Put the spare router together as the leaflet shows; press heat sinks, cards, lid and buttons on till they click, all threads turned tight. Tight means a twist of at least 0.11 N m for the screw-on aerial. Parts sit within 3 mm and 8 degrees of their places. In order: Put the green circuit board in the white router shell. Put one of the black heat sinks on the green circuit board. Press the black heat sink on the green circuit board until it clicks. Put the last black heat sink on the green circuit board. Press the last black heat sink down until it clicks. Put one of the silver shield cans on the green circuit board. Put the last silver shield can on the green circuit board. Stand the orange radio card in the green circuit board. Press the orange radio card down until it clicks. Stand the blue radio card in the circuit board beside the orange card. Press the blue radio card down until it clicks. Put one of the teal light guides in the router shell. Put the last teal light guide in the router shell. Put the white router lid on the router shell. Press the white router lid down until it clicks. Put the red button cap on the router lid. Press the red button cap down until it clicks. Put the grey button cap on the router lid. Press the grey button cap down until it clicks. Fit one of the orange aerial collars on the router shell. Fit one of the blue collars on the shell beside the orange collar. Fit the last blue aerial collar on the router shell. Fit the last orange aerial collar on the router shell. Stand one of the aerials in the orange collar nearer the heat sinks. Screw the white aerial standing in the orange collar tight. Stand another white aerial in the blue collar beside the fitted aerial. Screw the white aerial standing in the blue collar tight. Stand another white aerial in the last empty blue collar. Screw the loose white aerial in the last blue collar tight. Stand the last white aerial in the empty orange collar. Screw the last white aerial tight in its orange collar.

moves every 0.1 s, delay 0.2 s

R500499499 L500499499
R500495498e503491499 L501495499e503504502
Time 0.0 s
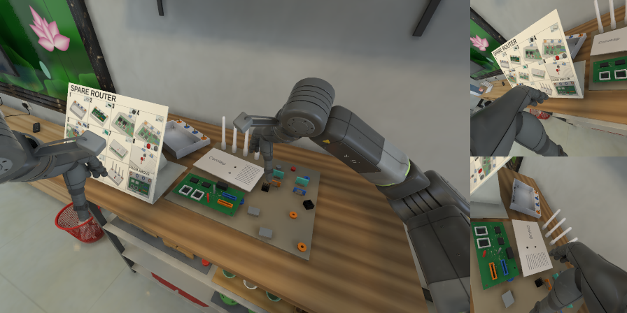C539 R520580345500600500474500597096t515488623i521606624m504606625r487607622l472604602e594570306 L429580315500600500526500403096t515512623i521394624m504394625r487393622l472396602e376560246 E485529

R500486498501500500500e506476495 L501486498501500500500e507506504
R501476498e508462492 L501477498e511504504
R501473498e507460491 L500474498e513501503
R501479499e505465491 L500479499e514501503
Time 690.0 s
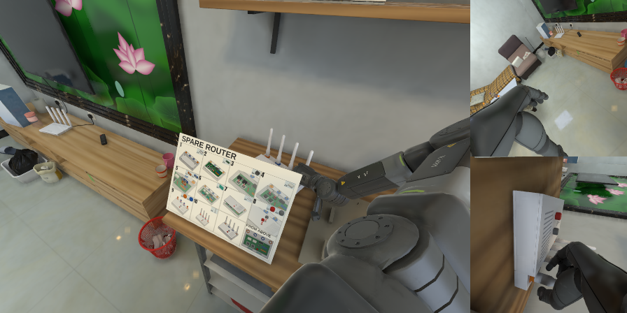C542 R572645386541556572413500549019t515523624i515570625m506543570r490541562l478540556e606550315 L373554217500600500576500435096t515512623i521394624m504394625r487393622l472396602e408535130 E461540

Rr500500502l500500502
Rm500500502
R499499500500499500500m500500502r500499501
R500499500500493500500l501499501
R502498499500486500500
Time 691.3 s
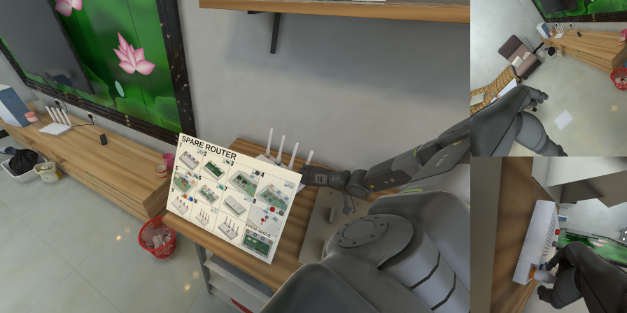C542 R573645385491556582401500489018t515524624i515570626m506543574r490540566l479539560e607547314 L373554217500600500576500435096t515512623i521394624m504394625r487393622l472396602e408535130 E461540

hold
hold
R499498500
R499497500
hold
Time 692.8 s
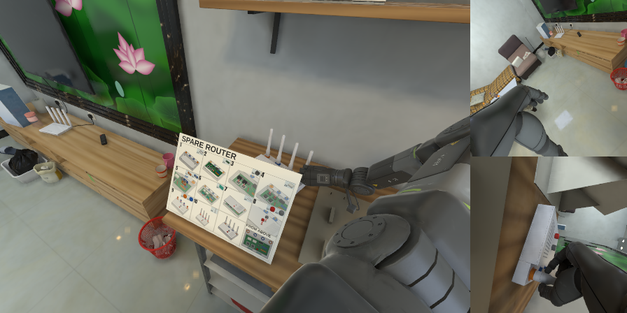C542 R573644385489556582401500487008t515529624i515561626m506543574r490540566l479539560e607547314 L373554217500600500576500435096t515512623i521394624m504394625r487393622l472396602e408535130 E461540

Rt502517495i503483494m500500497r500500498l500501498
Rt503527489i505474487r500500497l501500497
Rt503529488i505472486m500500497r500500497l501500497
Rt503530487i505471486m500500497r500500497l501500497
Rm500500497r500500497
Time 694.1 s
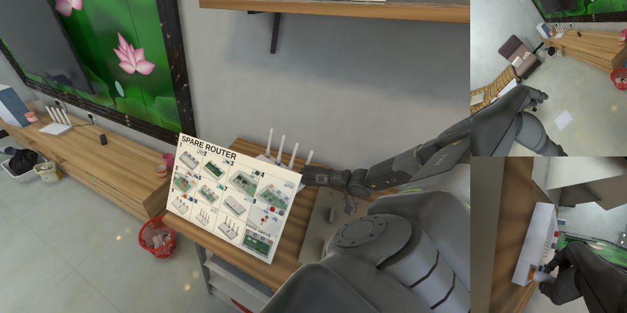C542 R572644386502556583400499503005t515531624i517559625m507544565r491541558l479540552e607547313 L373554217500600500576500435096t515512623i521394624m504394625r487393622l472396602e408535130 E461540

R496502501500521500500t505531487i504473487r500501499l500501499
R496502501500521500500
R497502501499520499500i504475488r500501499
R498501502499520499500
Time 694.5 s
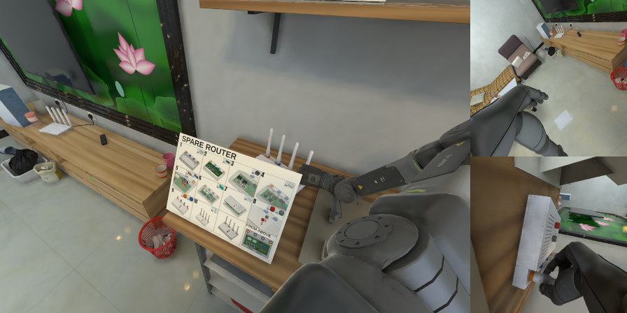C542 R572645386522556580404499527006t513529625i517556624m507545563r490542557l478541551e608548313 L373554217500600500576500435096t515512623i521394624m504394625r487393622l472396602e408535130 E461540

R498501502500520499500t509533486i504477489r499501499
R499501501500517499500
R499501501500512499500
R500501501500508500500t510535485i504478490
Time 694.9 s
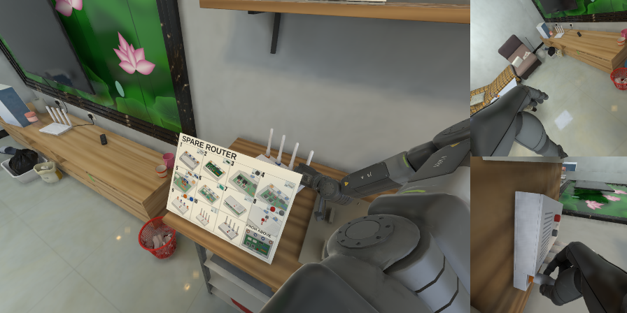C542 R572645386542556572414499551006t512529625i517555624m507545563r490542556l478541551e607550315 L373554217500600500576500435096t515512623i521394624m504394625r487393622l472396602e409535130 E461540

R501501501500507500500
R501501501500507500500
R501501502500507499500
R501501503500508499500
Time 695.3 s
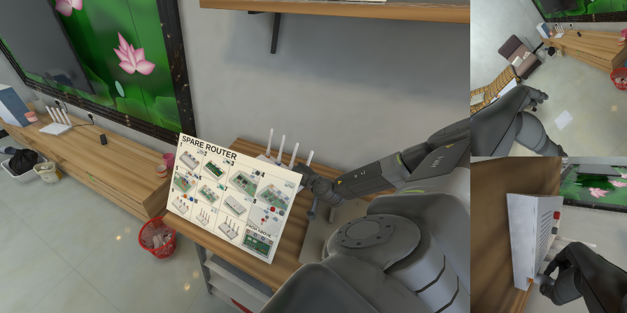C542 R571645385547556568418499557005t513530624i516556624m507545563r490543556l478541551e606551316 L373554217500600500576500435096t515512623i521394624m504394625r487393622l472396602e409535130 E461540

R500501504500511500500
R501501504500511500500
hold
R502502504t508531486
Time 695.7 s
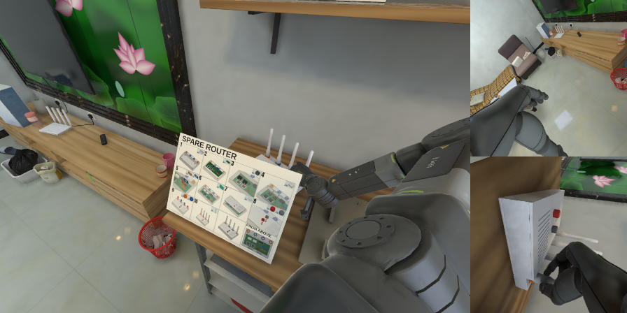C542 R571645385555556562425500567003t515532624i516556624m507545563r490543556l478541551e605553318 L373554217500600500576500435096t515512623i521394624m504394625r487393622l472396602e409535131 E461540

hold
hold
R500500501500500500500
hold
Rt505526488i504478490
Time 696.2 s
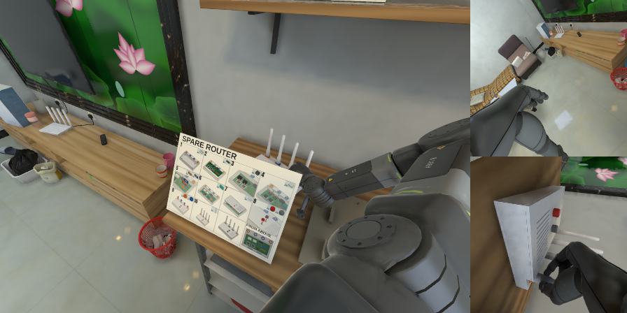C542 R571645385556556561426500567003t516532624i516556624m507545563r490543556l478541551e605554318 L373554217500600500576500435096t515512623i521394624m504394625r487393622l472396602e409535131 E461540

Rt500522490i505476488
R500500501500500500500t500523490
Rt499524489i504475487
hold
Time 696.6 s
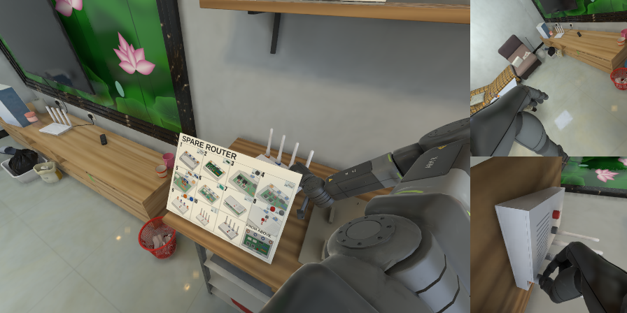C542 R571645384555556561425501567000t519538623i517553624m507545563r490543556l478541551e605554318 L373554217500600500576500435096t515512623i521394624m504394625r487393622l472396602e409535130 E461540

hold
Rt500520491i503480489
Rt499514494i502486493
R499500501500500500500t498508496i501491496m500500501r500500501l500500501
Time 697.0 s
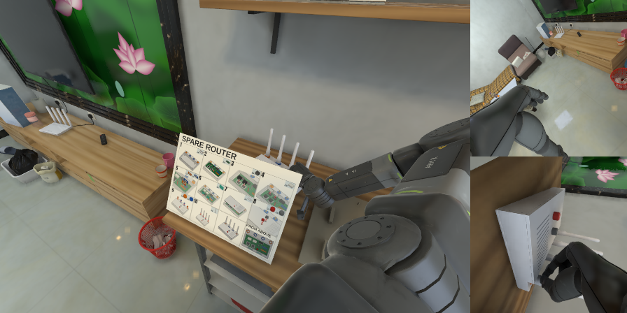C542 R571645384555557561425501567000t518541622i518550623m507545563r490543556l478541551e605554317 L373554217500600500576500435096t515512623i521394624m504394625r487393622l472396602e409535130 E461540

Rt498502499i501497499m500500503r500500502l501499502
Rt498497500i500502501m500499504r500499503l501499503
Rt498499500m500499504r500499504l501499503
Rr500500502
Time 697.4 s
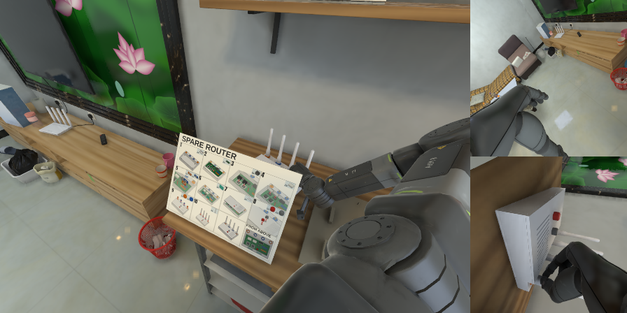C542 R570645384555557561425501567000t517538622i517552624m507544566r490542559l479540553e605554317 L373554217500600500576500435096t515512623i521394624m504394625r487393622l472396602e408535130 E461540

R499499500t499496501i499504501m500500503r500500502l500500502
Rt499489502i498513502m500500505r500500502l500499504
Rt499485502i498518501m500500502
Rm500500502r500500502l501499503
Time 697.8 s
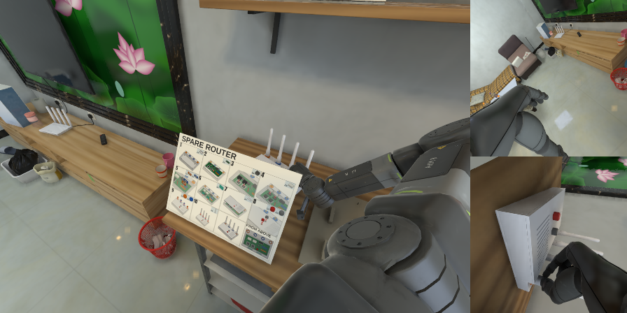C542 R570645384555557561425501567005t515532623i516560626m507543571r490542562l478539557e605554317 L373554217500600500576500435096t515512623i521394624m504394625r487393622l472396602e408535130 E461540

Rm500500502r500500502
Rr500500502
Rm500500502l500500501
Rr500499501
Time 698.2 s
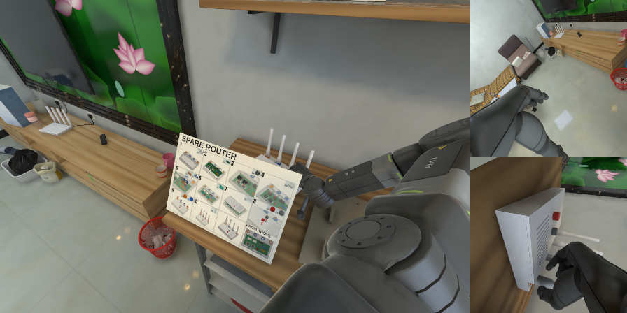C542 R570645384555557561425501567019t515523624i515571625m507543573r490541564l479539559e605554317 L373554217500600500576500435096t515512623i521394624m504394625r487393622l472396602e408535130 E461540

Rt500501500r500499501
hold
Rr500499501
Rr500500501
Rt500498500i500502500
R500496494497502504500
R501490485491503509500
R500474475485504515500
R498457469480504519500i500499500
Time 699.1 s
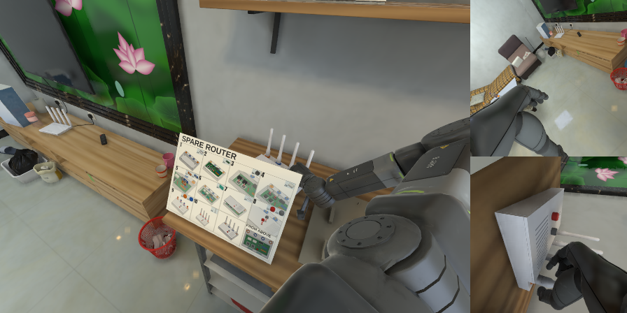C542 R571643380552565555427500569021t515522624i515573625m507543574r490540566l479539560e606551315 L373554217500600500576500435096t515512623i521394624m504394625r487393622l472396602e408535130 E461540

R494442469479505521500
R491435475480506520500
R484436484482511518500
R474443493483519516500e463430496
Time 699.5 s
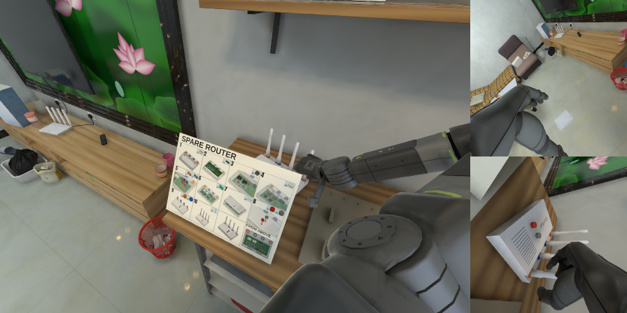C542 R569625369537586534432500573021t515522624i515572625m507543574r490540566l479539560e610528300 L373554217500600500576500435096t515512623i521394624m504394625r487393622l472396602e408535130 E461540

R463454501484526513500e450438514
R457464507484531510500e447453524
R454472510485534508500e462479526
R455474509485535507500e472494526
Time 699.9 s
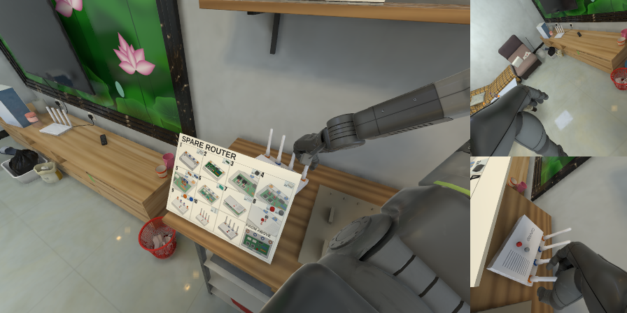C542 R555605368526597501463509592021t515522624i515572625m507543574r490540566l479539560e594504302 L373554217500600500576500435096t515512623i521394624m504394625r487393622l472396602e408535131 E461540

R457475504484534507500e476497523
R459475499484534507500e475496521
R461476487485535507500e485501516
R467477472485535507500e494501506
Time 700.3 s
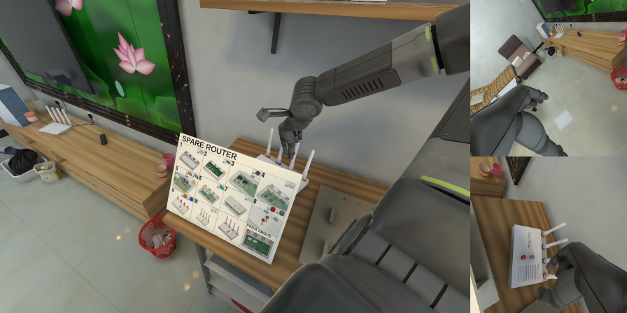C542 R540596368513596475501525597021t515522624i515572625m507543574r490540566l479539560e583501311 L373554217500600500576500435096t515512623i521394624m504394625r487393622l472396602e409535130 E461540

R475480464486531506500e504503500
R484485466489523505500e507502496
R491491476493514503500e506501496
R496496489
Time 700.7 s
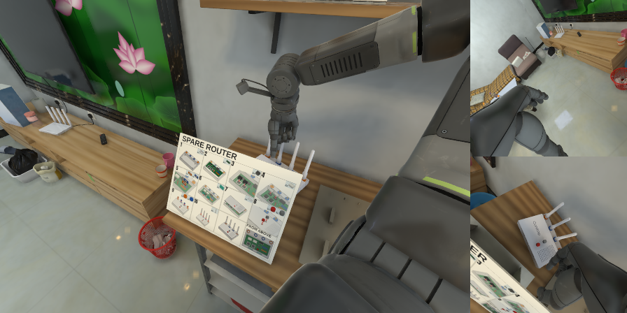C542 R528588353490589456538544581021t515522624i515572625m507543574r490540566l479539560e583502313 L373554217500600500576500435096t515512623i521394624m504394625r487393622l472396602e409535130 E461540

R498499498499502500500
hold
hold
hold
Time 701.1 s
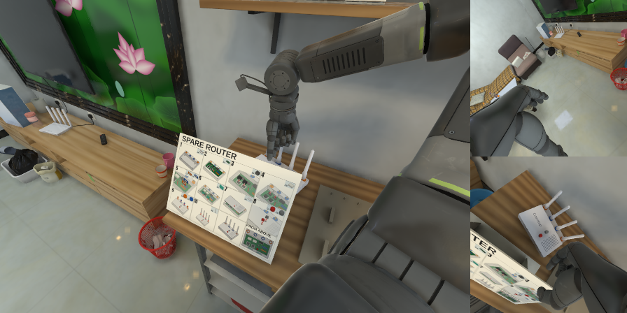C542 R527587352488589455541545579021t515522624i515572625m507543574r490540566l479539560e583502312 L373554217500600500576500435096t515512623i521394624m504394625r487393622l472396602e409535130 E461540

hold
hold
R500501502
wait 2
R500500501
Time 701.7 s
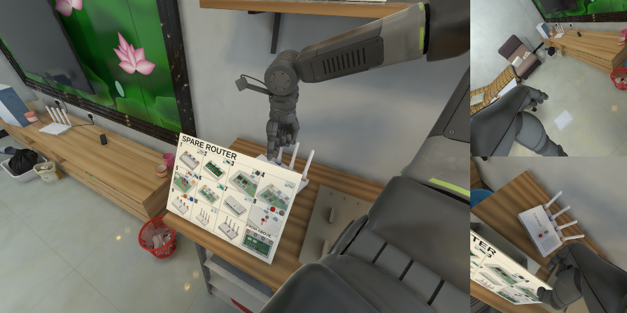C542 R527588352488589455541545579021t515522624i515572625m507543574r490540566l479539560e583502312 L373554217500600500576500435096t515512623i521394624m504394625r487393622l472396602e409535130 E461540

hold
R499501500
R497508496
R495515492
R494519490
R495518493
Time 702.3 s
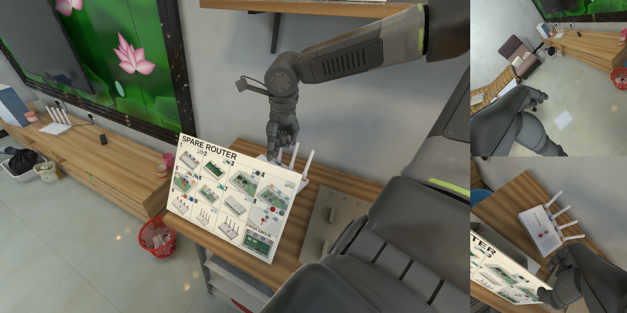C542 R527590351488589456541545579021t515522624i515572625m507543574r490540566l479539560e582502313 L373554217500600500576500435096t515512623i521394624m504394625r487393622l472396602e409535130 E461540

R496514496
R499509499
hold
R500501501
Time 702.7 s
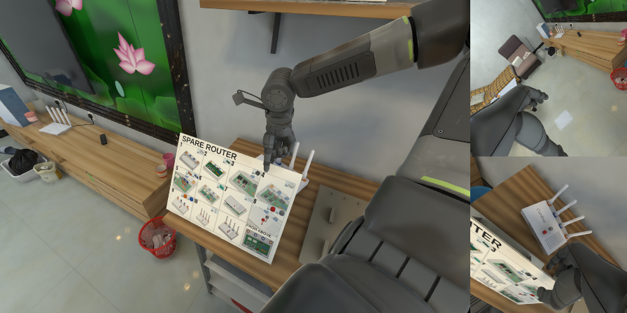C542 R526596348488589455541545579021t515522624i515572625m507543574r490540566l479539560e581503315 L373554217500600500576500435096t515512623i521394624m504394625r487393622l472396602e409535130 E461540

hold
hold
Rt500504500i500495500
hold
Ri500495500
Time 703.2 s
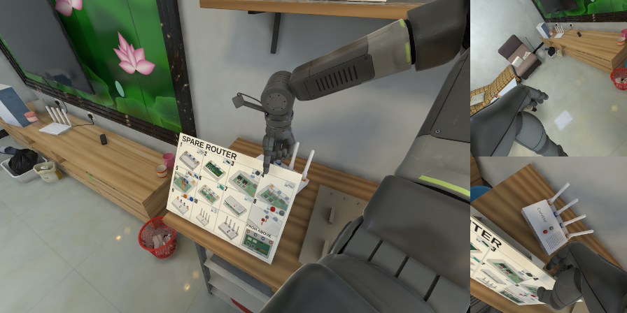C542 R526597348488589455541545579020t515522624i515571625m507543574r490540566l479539560e581503315 L373554217500600500576500435096t515512623i521394624m504394625r487393622l472396602e409535130 E461540

Rt500503501i500495500
Rt500503501i500495500
Rt500504500i500495500
Rt500506500i500494500
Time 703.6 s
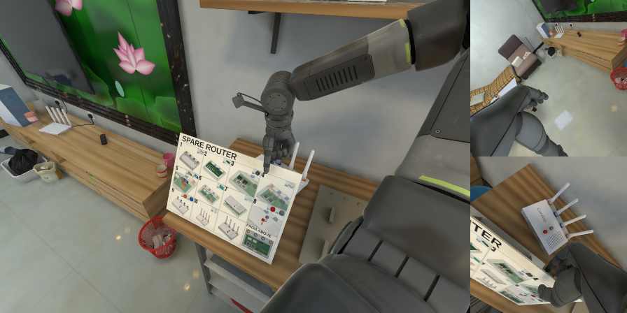C542 R526597348488589455541545579012t515527625i515565626m507543574r490540566l479539560e581503315 L373554217500600500576500435096t515512623i521394624m504394625r487393622l472396602e409535130 E461540

Rt500505500i501494500
Rt500505500i501494500
Rt500505500i501494500
Rt500505500i501494500
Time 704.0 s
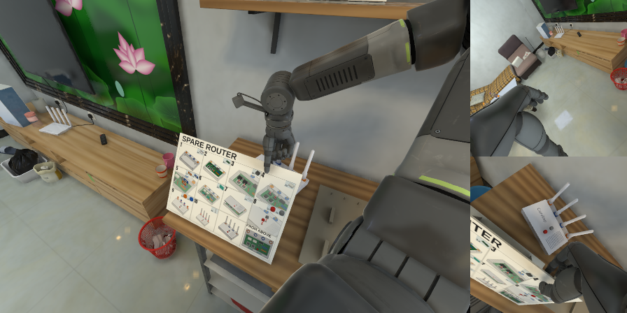C542 R526597348488589455541545579003t515533625i516558626m507543574r490540566l479539560e581503315 L373554217500600500576500435096t515512623i521394624m504394625r487393622l472396602e409535130 E461540

Rt500505500i501494500
Rt500505499i500496499
Rt500502499
Rt501509497i501491497m500500499r500500499l500500499
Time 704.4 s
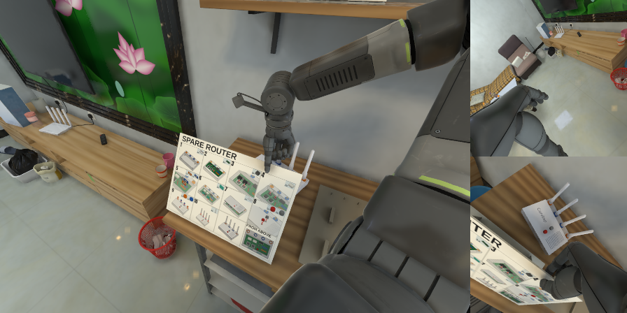C542 R526597348488589455541545579000t515537625i517552626m507543574r490540566l479539560e581503315 L373554217500600500576500435096t515512623i521394624m504394625r487393622l472396602e409535130 E461540

Rt502517494i503485494m500500497r500500497l501500497
Rt502522491i503481491
Ri503481491m500500497r500500497l501501497
Rt501520492i501480491m500500497r500500497l501500497
Rm500500497l501500498
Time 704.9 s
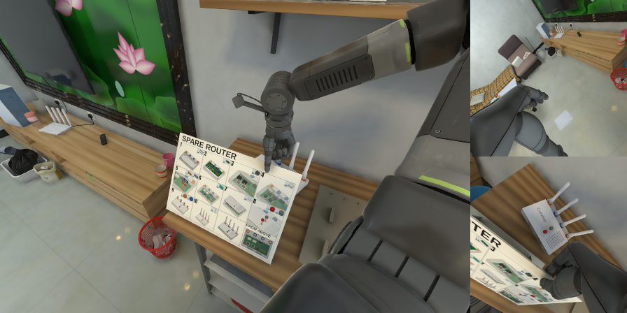C542 R526597348488589455541545579000t516539624i519551626m507543571r490540563l479539557e581503315 L373554217500600500576500435096t515512623i521394624m504394625r487393622l472396602e409535130 E461540

Rm500500497r500500497l500500498
hold
Rm500500497r500501497l500500498
hold
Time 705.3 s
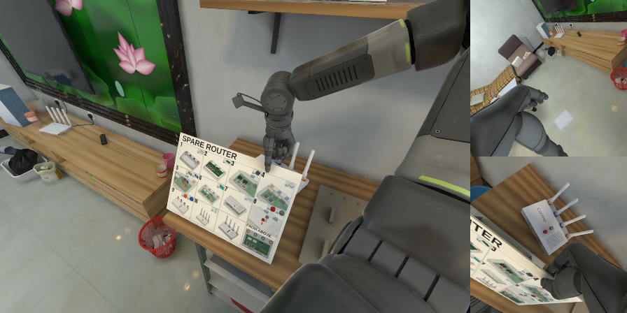C542 R526597348488589455541545579000t515539624i517551626m507543567r490540560l479539554e581503315 L373554217500600500576500435096t515512623i521394624m504394625r487393622l472396602e409535130 E461540

R501500500m500500497r500501498l500501498
R503500500
R506500499
R508500499t503520492m500501499r499501499l500501499
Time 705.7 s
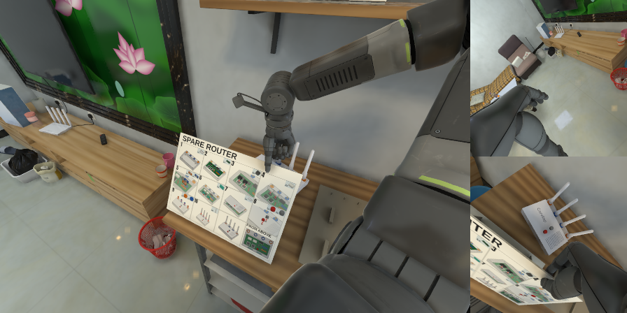C542 R526597348488589455541545579000t515539624i517551626m507544564r490541557l478540552e582503315 L373554217500600500576500435096t515512623i521394624m504394625r487393622l472396602e409535130 E461540

R510500499
R509499499
R506500500m500501499r500501499
hold
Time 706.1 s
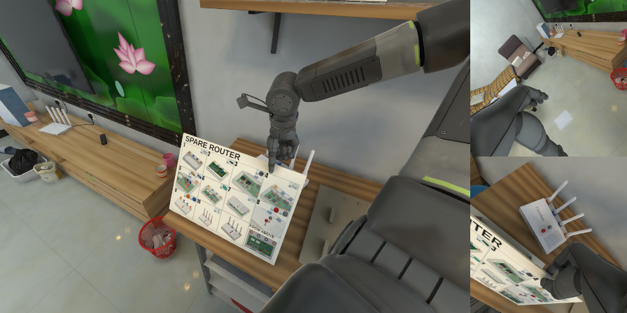C542 R530597347488589456541545579000t515539624i517551626m507544563r490542556l478541551e584504313 L373554217500600500576500435096t515512623i521394624m504394625r487393622l472396602e409535130 E461540

hold
hold
R503500500
R508500499
R512500498
